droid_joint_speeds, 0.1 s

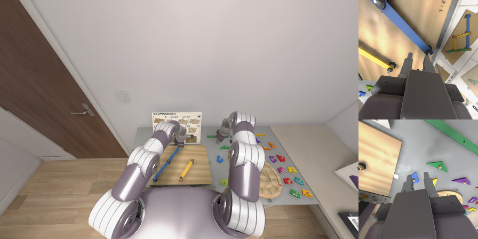R joints 17 66 14 67 0 33 -52, 527 -327 132, 1 0 -100, 57 -82 1, 30. L joints -25 81 4 62 -1 33 114, 513 -17 78, 1 0 -100, 100 -2 1, 30. Torso joints 872. Base. Camera 21 5 955, 67 -1 -74, -2 -100 0

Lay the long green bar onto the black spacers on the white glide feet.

[-0.01, -0.04, 0.02, 0.05, -0.01, -0.03, 0.02, 0.68, 0.01, -0.04, 0.02, 0.06, 0.01, -0.05, -0.01, 0.68, 0.000, 0.050, -0.158, 0.00]
